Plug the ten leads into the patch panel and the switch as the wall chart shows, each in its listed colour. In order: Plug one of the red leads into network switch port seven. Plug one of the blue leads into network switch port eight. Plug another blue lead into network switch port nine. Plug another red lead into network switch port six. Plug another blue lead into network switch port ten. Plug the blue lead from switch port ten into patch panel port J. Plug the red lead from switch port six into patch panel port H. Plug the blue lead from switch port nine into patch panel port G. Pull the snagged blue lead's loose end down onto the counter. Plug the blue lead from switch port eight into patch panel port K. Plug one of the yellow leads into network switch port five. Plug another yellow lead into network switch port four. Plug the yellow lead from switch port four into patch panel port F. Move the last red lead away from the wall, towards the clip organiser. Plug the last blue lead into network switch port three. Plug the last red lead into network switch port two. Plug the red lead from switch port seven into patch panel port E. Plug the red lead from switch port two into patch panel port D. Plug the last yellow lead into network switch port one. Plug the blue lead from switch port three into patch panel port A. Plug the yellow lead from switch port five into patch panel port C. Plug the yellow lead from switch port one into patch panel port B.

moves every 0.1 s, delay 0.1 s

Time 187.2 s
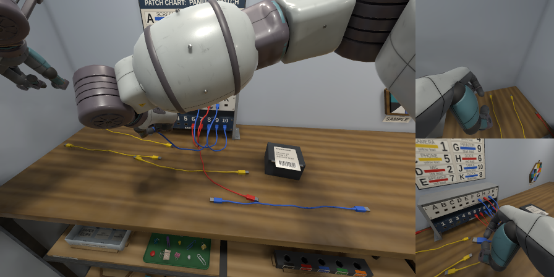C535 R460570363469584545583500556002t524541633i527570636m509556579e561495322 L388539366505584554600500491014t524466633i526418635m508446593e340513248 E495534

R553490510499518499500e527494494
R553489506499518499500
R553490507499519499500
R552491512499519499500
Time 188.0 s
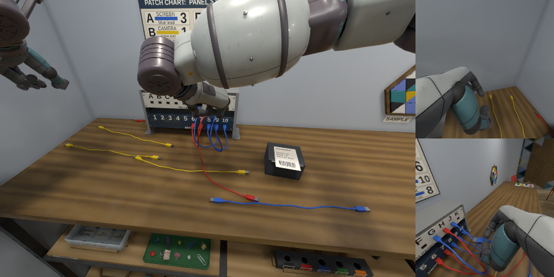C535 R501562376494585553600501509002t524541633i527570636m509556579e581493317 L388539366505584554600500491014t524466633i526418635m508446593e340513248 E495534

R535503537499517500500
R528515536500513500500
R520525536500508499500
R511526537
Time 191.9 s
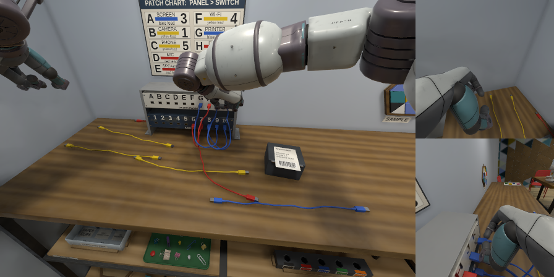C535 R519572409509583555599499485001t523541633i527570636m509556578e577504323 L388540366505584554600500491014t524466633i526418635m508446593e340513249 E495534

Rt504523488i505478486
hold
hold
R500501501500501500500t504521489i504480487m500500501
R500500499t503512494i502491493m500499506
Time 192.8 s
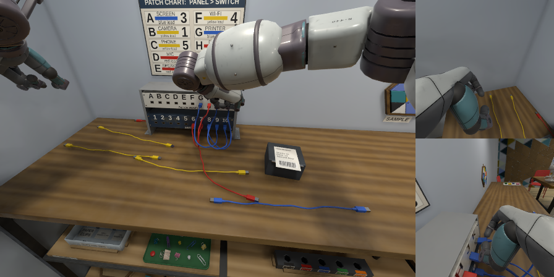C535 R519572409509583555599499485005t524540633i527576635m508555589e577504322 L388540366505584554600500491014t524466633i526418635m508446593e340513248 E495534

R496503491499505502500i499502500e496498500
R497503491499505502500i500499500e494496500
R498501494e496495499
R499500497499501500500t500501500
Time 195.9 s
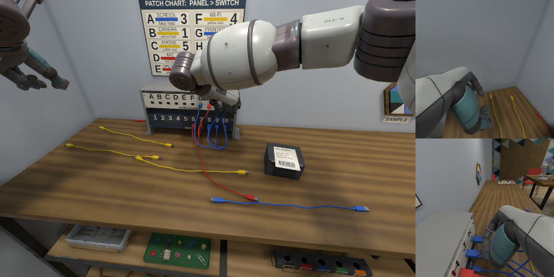C534 R518573407511584553598501478000t525547633i528564634m509554582e574503324 L388539366505584554600500491014t524466633i526418635m508446593e340513249 E495534

R502503510
Rm500502498
hold
hold
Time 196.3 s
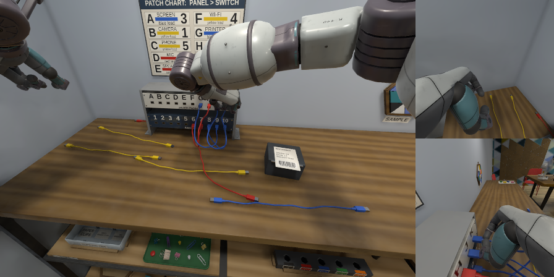C534 R518573408511584553598501478000t525547633i528564634m509555579e573504324 L388539366505584554600500491014t524466633i526418635m508446593e340513249 E495534

hold
R500501503t502520488i504482488m500500501 L505504504500503500500
R500500499t501511494i502492494m500499505 L511506506500507500500
R500500499t500496499i499509499m500498509 L517510508500512500500e497511500
R499499499t499487501i497518500m500500508 L521511509500516500500e497517502
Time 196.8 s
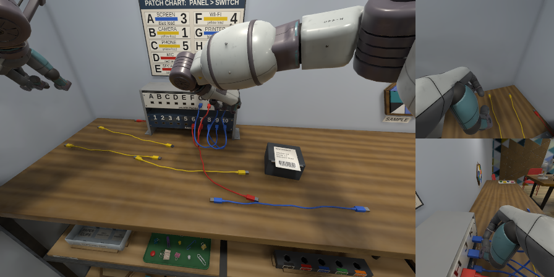C535 R518573407511584554598501478000t525547633i528564635m509556580e574503323 L390540367507584554599500486014t524466633i526418635m508446593e340514249 E495534

R499495494t499485502i497518501m500499509 L524513510500518500500
R498489487t499487501m500500507 L526512511501520500500
R498480479t499492500i499503501 L527512511501520500500
R500471474500499500500t500500499 L527513510501520499500
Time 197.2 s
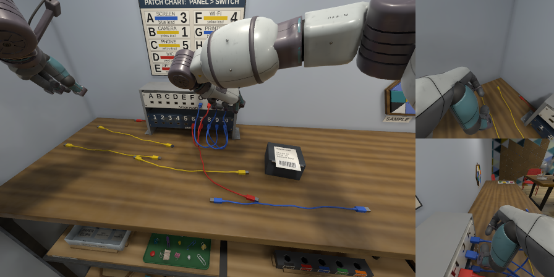C535 R517571404511584553598501478015t524533634i526583635m509554591e575502322 L400545370519585550593500463014t524466633i526418635m508446593e339519249 E495534

R506461480500494500500i500499500 L527513511501521499500
R513457493499488500500t500503500e527473481 L527513511501521499500
R518459516499485500500 L528513511501520500500
R520466535500484500500t500501500 L528513512501520500500e501503504
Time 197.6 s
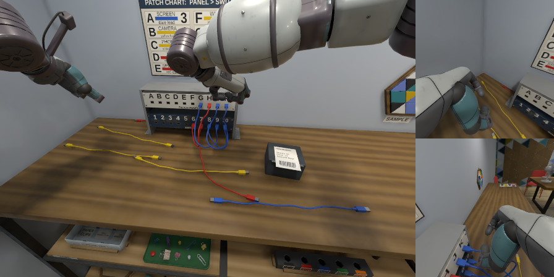C535 R519557397507584554599501486015t524533633i526583635m509554593e583493317 L412551375533585542579500438014t524466633i526418635m508446593e339522250 E495534

R519473548500484500500 L527514513501520499500
R517478552500484500500 L527514514501521499500
R514481550501485500500 L527514513501521499500
R512484546502486500500 L527513513501520499500
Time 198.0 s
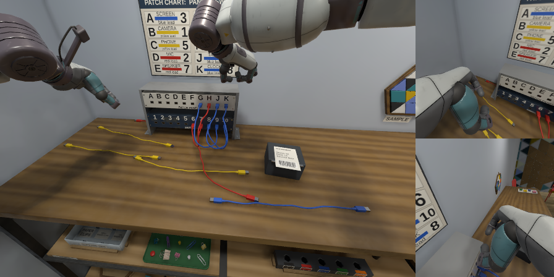C535 R526545414495585553600501508014t524534633i526583635m509554593e589490313 L424557379543585531558500419014t524466633i526418635m508446593e340524253 E495534

R510489536502489500500 L528513512501520499500
R507493526501492500500 L528513513501520500500
R503497514501495500500 L528513513501520500500e510503519
L528515513500520499500e512502520
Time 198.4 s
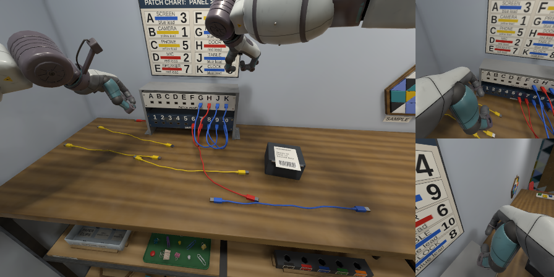C535 R530539429487584552597500524014t524534633i526583635m509554593e591492313 L436562384550585518533500406014t524466633i526418635m508446593e343526260 E495534

Re500498499 L528520515500519499500
R500501500 L526529517500518499500
L521539520501514499500
L514550520501509499500
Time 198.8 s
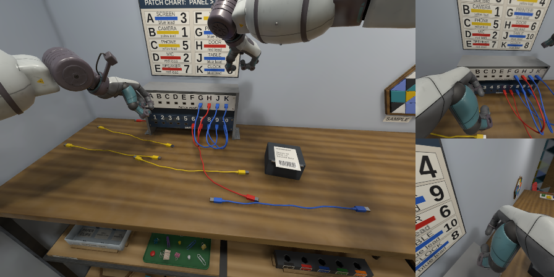C535 R530539430486584553597500526014t524534633i526583635m509554593e591492313 L447570389553584503506500400014t524466633i526418635m508446593e349528270 E495534

L508555519
L503555517500501499500e510523515
L502553514e509520512
L501548512e508519510
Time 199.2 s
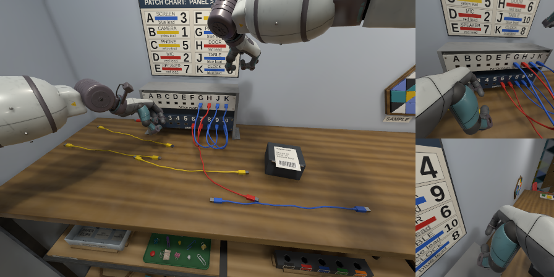C535 R530539430486584553597500526014t524534633i526583635m509554593e591492313 L452591396554584498497500400014t524466633i526418635m508446593e354538277 E495534

L501538508
L499528504
L500513501
L500505499
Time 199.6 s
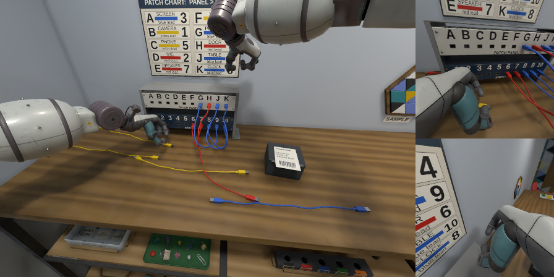C535 R530539430486584553597500526014t524534633i526583635m509554593e591492313 L452608399554584498497500400014t524466633i526418635m508446593e356545281 E495534

hold
hold
hold
L499507505
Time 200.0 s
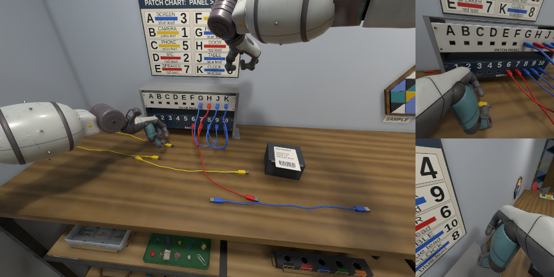C535 R530539430486584553597500526014t524534633i526583635m509554593e591492313 L452609399554584498497500400014t524466633i526418635m508446593e356546281 E495534

L498513510
L498518512
L498518510
L499518506
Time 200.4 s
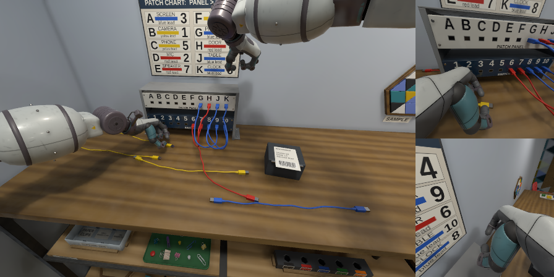C535 R530539430486584553597500526014t524534633i526583635m509554593e591492313 L451613402554584498497500400014t524466633i526418635m508446593e358548283 E495534

L500515502
L500509500
L499504500
Lt500500501
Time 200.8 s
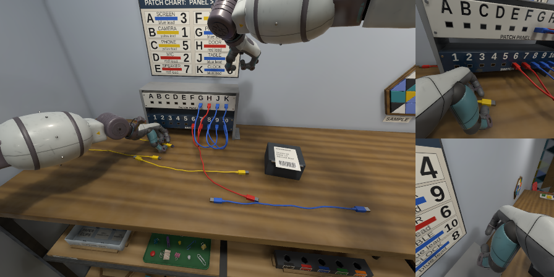C535 R530539430486584553597500526014t524534633i526583635m509554593e591492313 L451619404554584498497500400014t524466633i526418635m508446593e359551284 E495534

L500501500
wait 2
Lt499497500i500503500
Lt499496500i500504500
Li500504500
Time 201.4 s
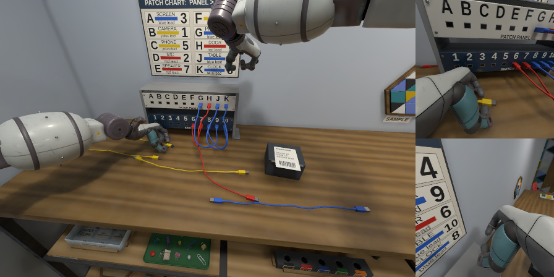C535 R530539430486584553597500526014t524534633i526583635m509554593e591492313 L451619404554584498497500400012t525465633i526419635m508446593e359551284 E495534

Lt500497500i501505500
Li501505500
Li501505500
Lt499498500i500505500
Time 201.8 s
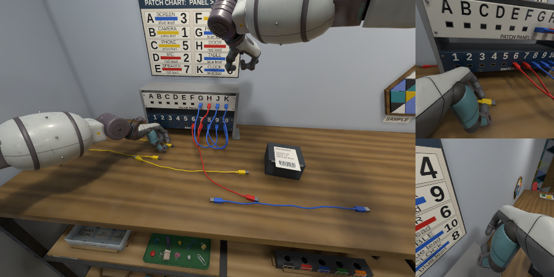C535 R530539430486584553597500526014t524534633i526583635m509554593e591492313 L451619404554584498497500400006t525462633i527425635m508446593e359551284 E495534

Lt499497500i500505500
Lt499501500i499500500
Lt500498499i501502499m500500499
Lt500494497i501505496m500501496
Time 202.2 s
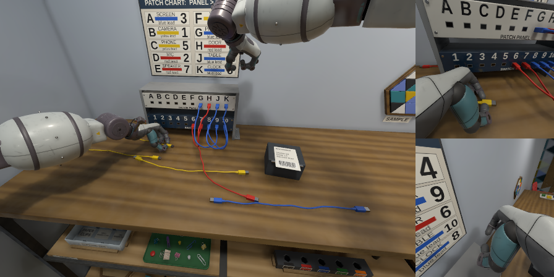C535 R530539430486584553597500526014t524534633i526583635m509554593e591492313 L451619404554584498497500400004t525461633i527427635m508446593e359551284 E495534

Lt501491496i502508495
Li501507497m500500496
Lt500494499i501505499m500500496
L500495500t499497500i500503500m500500496e500494501
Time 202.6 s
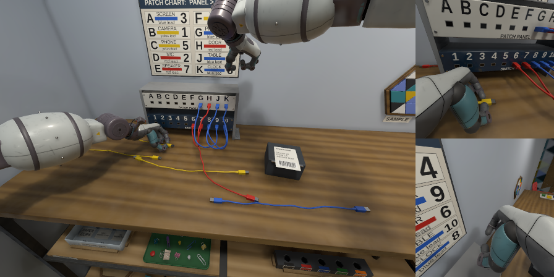C535 R530539430486584553597500526014t524534633i526583635m509554593e591492313 L451619404554584498497500400001t525459632i527429634m508446588e359551284 E495534

L500486500m500500496
L500472500m500500496
L500460498t501495498i501505498m500500496
L500451494m500500496
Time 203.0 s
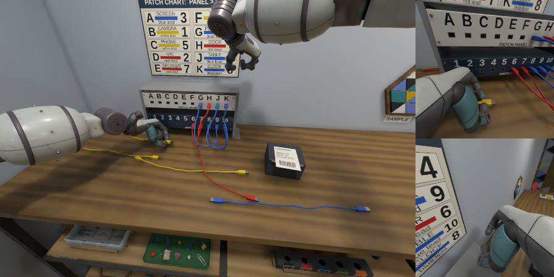C535 R530539430486584553597500526014t524534633i526583635m509554593e591492313 L451612404554584499497500400002t524459633i527429635m508446583e359548283 E495534

L499447490m500499497e492475491
L498446486e490474488
L499445484t500493498i501506498m500498499e490476487
L498448480500499501500t500492497i501507497e490477486
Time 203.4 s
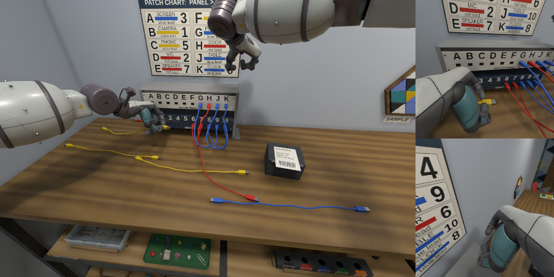C535 R530539430486584553597500526014t524534633i526583635m509554593e591491313 L451590399554584499498500400002t525459633i527429635m508445579e355539280 E495534

L497447478500497501500i501508496e489475483
L497449473500494500500t501491496i502509496e488476480
L497451469499491500500t501490495i502510495e487478477
L496453466499490500500e487477475
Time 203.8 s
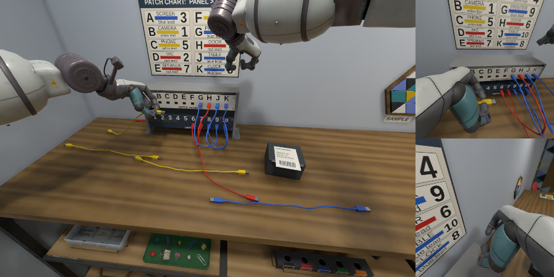C535 R530539430486584553597500526014t524534633i526583635m509554593e591492313 L450569390554584503504501400002t525459633i528429636m508444579e350530272 E495534

L496456464500488500500
L496457463500487500500
L496457462499486501500
L496458460499485501500
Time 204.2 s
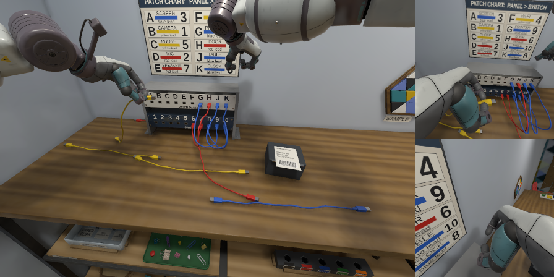C535 R530539430486584553597500526014t524534633i526583635m509554593e591492313 L448550376553584513522501403002t525459633i527429636m508444579e345521261 E495534

L496459460499485501500e494480480
L497459461499485501500e496483485
L496459461499485501500e499490492
L497462463499484501500e501496500
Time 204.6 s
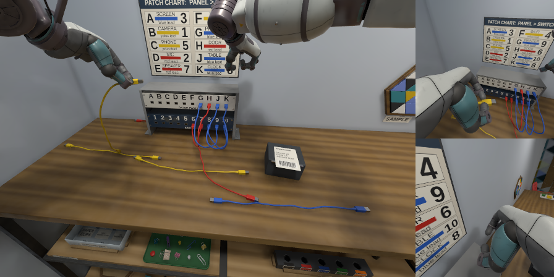C535 R530539430486584553597500526014t524534633i526583635m509554593e591492313 L446534361548584525543502410002t525459633i527429636m508444579e342515254 E495534

L498464466499483501500e505491505
L502473474499482501500e511490516
L506485484498481501500e516486523
L511502499498480501500e522485532
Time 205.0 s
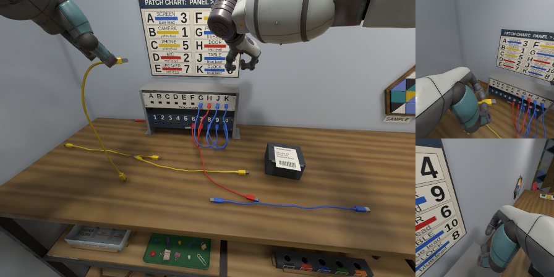C535 R530539430486584553597500526014t524534633i526583635m509554593e591492313 L445520348540584536564502423002t525459633i527429636m508444579e343512254 E495534

L515516514499480501500
L518530526498481501500
L519539533498483501500e533492543
L519543536499484501500e536493542
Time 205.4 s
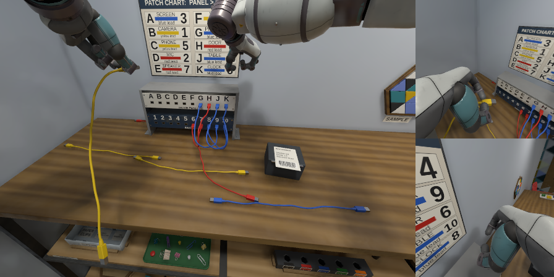C535 R530539430486584553597500526014t524534633i526583635m509554593e591492313 L450527354529584545582502443002t525459633i527429636m508444579e353508268 E495534

L519543536500484501500e537498542
L519543536499484501500
L519543536499484501500
L520544536499484500500e543504539
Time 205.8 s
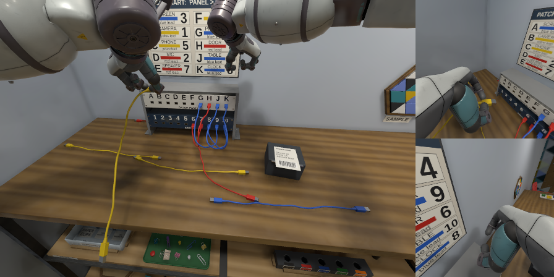C535 R530539430486584553597500526014t524534633i526583635m509554593e591492313 L456544369517585549593502463002t525459633i527429636m508444579e367507285 E495534

L519544536500485500500e545497534
L518543535500486501500e545494530
L516544532500487501500e544499528
L514547530500489500500e538511526
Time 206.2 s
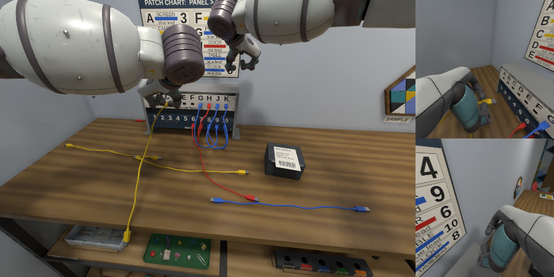C535 R530539430486584553597500526014t524534633i526583635m509554593e591492313 L463561383506585552598503483002t525459633i527429636m508444579e384507299 E495534

L511550528500491500500e533520524
L508552526500494500500
L505552524
L504548524
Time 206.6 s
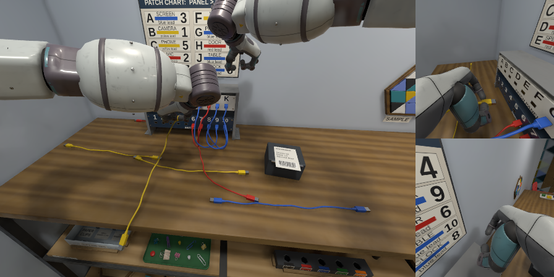C535 R530539430486584553597500526014t524534633i526583635m509554593e591492313 L467581394500585552600504494002t525459633i527429636m508444579e398514308 E495534

L503540528
L504529530
L503518527
L502508518
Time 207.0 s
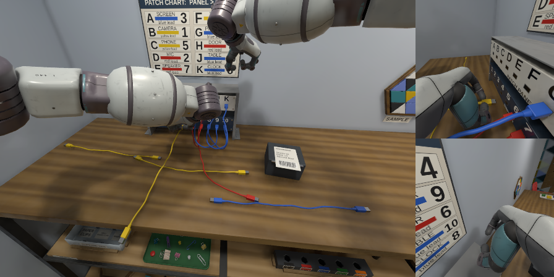C535 R530539430486584553597500526014t524534633i526583635m509554593e591492313 L468596405500585552600504494002t525459633i527429636m508444579e405524313 E495534

L501502508
Lt501491496i502508495
L500500500t500494497i501506497
Lt500496498i500504498
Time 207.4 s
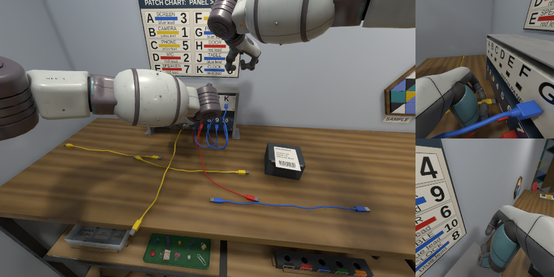C535 R530539430486584553597500526014t524534633i526583635m509554593e591492313 L469597409500585552600504494002t525459633i528429635m508444579e408526315 E495534

Li500504498
hold
hold
L500502503
L500504506
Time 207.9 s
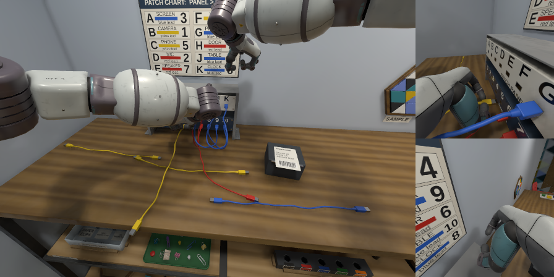C535 R530539430486584553597500526014t524534633i526583635m509554593e591492313 L469597409500585553600504494002t525459633i527429635m508444579e408526315 E495534

L501505507
L501504507
hold
hold
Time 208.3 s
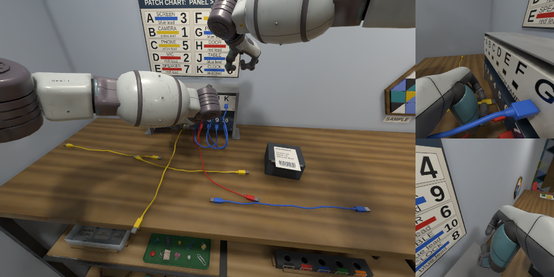C535 R530539430486584553597500526014t524534633i526583635m509554593e591492313 L469599411500585552600504494002t525459633i527429635m508444579e409527315 E495534

hold
hold
hold
L499500502500500501500t500492497i501507497m500501501
L499499503500499502500t501489496i502510495
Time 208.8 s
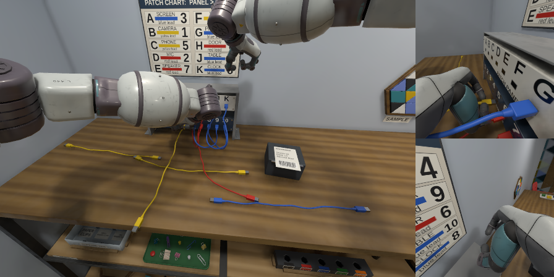C535 R530539430486584553597500526014t524534633i526583635m509554593e591492313 L469599412500585553600504494003t525459633i527429635m508444579e409527315 E495534

L500499505
L501500507m500500499
Lt501489495i502511495
Lt501488495i502512494
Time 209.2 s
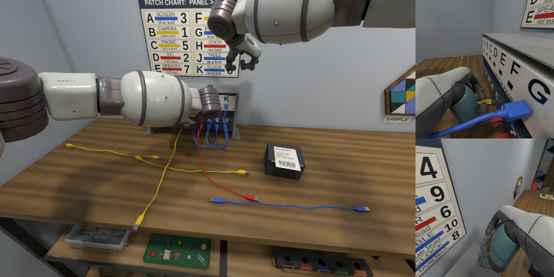C535 R530539430486584553597500526014t524534633i526583635m509554593e591492313 L469598413498585552600505495001t524459633i527429636m508445579e411527316 E495534

Lt502486493i503514492
Lt502483492i503516491
Lt503481491i504518490
Lt503479489i501519488
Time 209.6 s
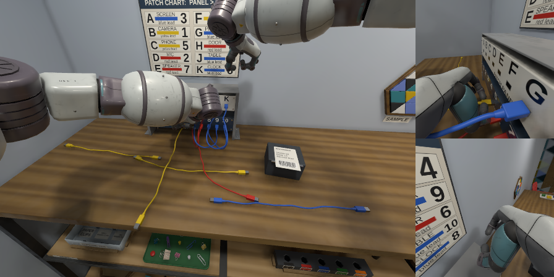C535 R530539430486584553597500526014t524534633i526583635m509554593e591492313 L469598414498585553600505494000t523458633i532431636m508445579e411527316 E495534

Lt504477487i501521486
Lt506476487
hold
hold
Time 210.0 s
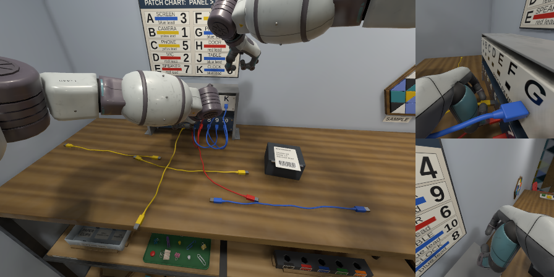C535 R530539430486584553597500526014t524534633i526583635m509554593e591492313 L469598414498585553600505495001t522459634i527430636m508445579e411527316 E495534

L500501502500499500500
L501502504501498500500
L501502505
L500502504501499501500
